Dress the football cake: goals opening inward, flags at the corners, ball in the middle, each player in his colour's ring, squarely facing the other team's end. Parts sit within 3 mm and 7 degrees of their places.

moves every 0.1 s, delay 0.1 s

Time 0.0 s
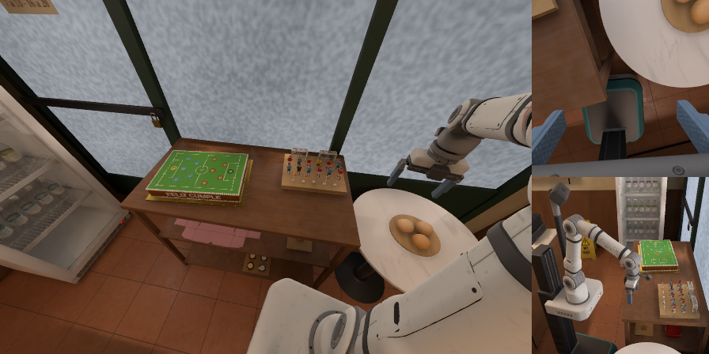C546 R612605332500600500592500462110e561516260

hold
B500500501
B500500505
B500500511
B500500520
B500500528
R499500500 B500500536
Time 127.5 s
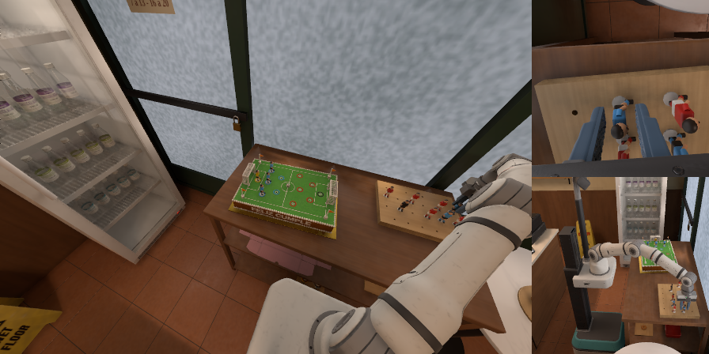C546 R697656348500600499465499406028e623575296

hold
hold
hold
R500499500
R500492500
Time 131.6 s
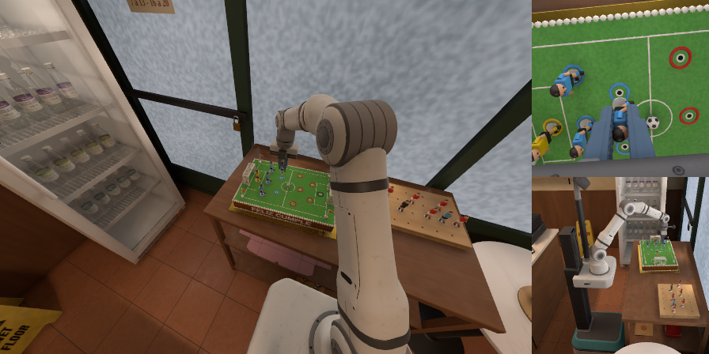C546 R519639391500600500596500471012e536539308

R499502500500500500500
hold
hold
R501503499
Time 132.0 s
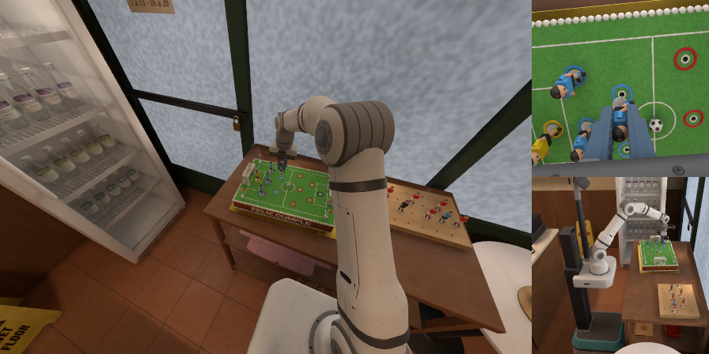C546 R519640391500600500596500471012e535540308

R502506499499500499500
R502510499
R501512500
R500512500
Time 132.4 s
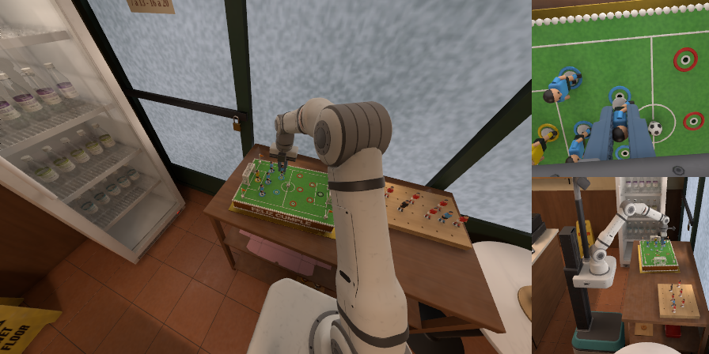C546 R519643390501600499596499471012e535541309

R500510500
R500508500
R500506500
hold
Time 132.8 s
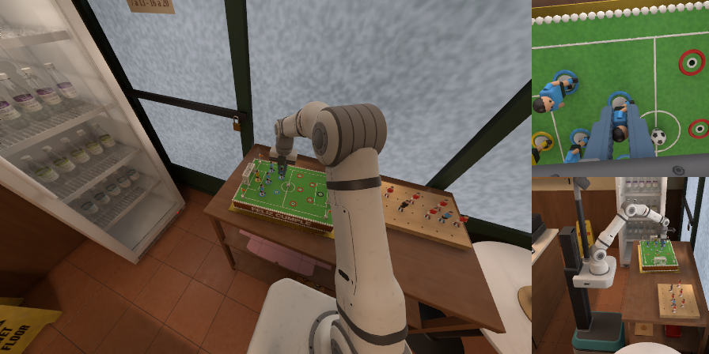C546 R519647390501600499596499471012e535542311

hold
hold
R500500500500500500511
hold
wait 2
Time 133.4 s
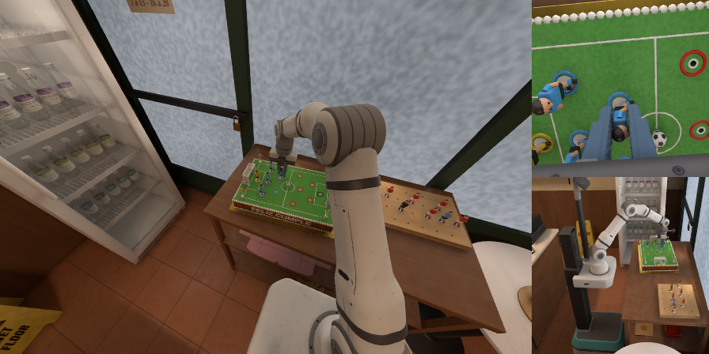C546 R519647391501600499596499471019e535543311

hold
hold
R500496500
R500489500
R500476499
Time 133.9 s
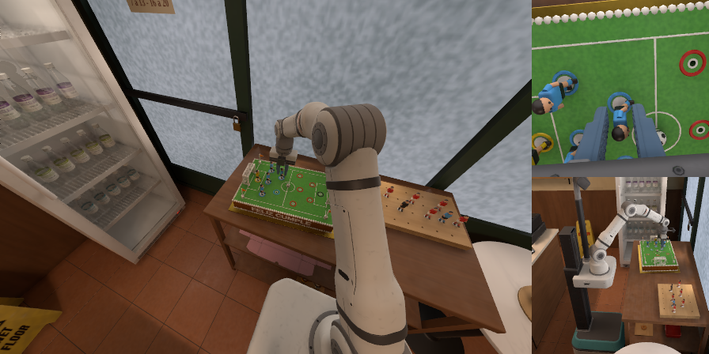C546 R519646391501600499596499471023e535542311

R501460499
R504450498
R509447497
R520457493500502500506
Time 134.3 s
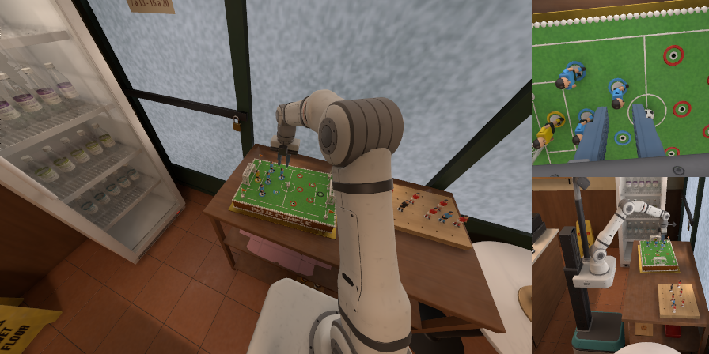C546 R520630390501600499596499471023e536538306

R535473489500505500500
R549489484500508500500
R559500481500510500500
R563506479500514500500
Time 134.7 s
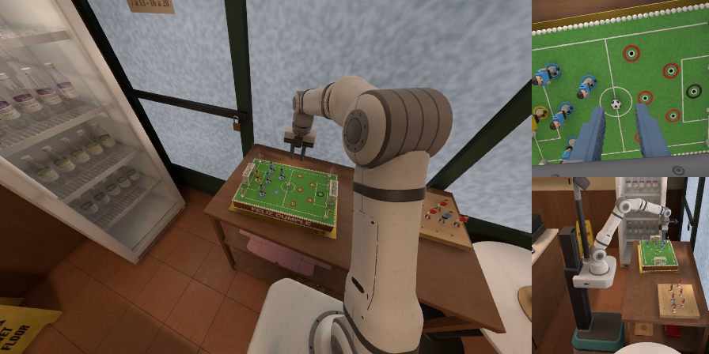C546 R536621385501600500593499464029e542531299

R564508479500517500500
R564508479500519500500
R564509479500520499500
R564509479499521499500
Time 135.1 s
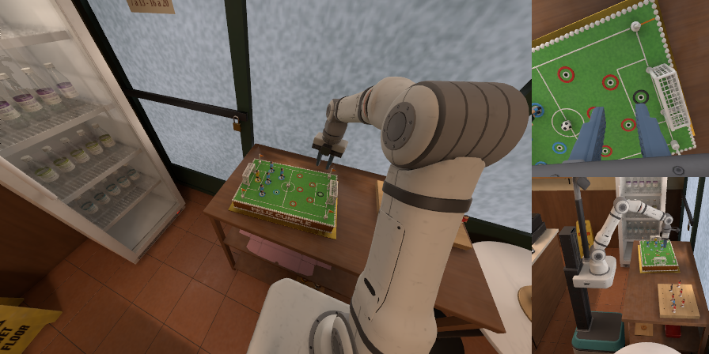C546 R562624377500600500582500442029e552527292

R564508479499521499500
R565508480500521500500
R564508479500521500500
R564508479500521499500
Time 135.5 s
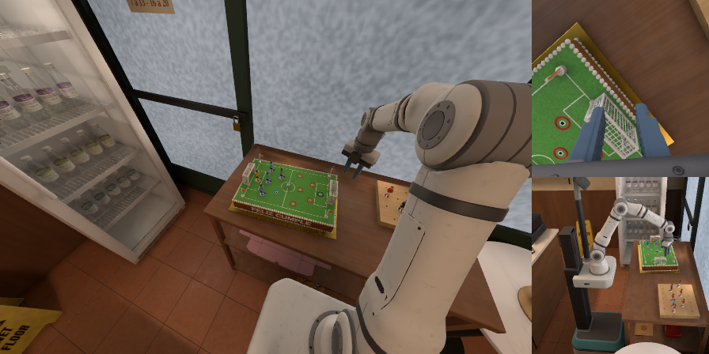C546 R588627368500600499561500421029e562527289

R564508479500521499500
R564508479500520499500
R564508479500520500500
R564508480500521500500
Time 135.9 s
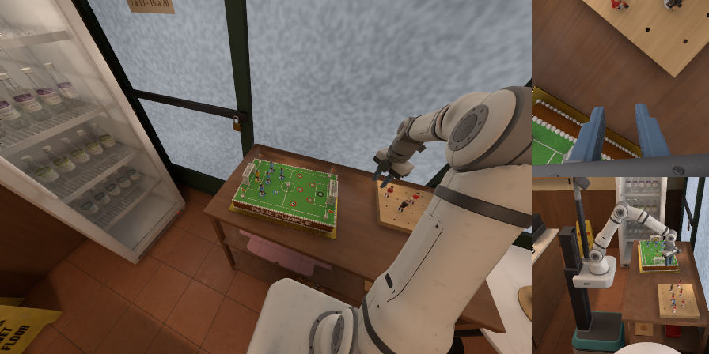C546 R614631360500600499536500407029e572528288

R564508480500521499500
R565508479500521499500
R564509479500520499500
R564509479500520500500
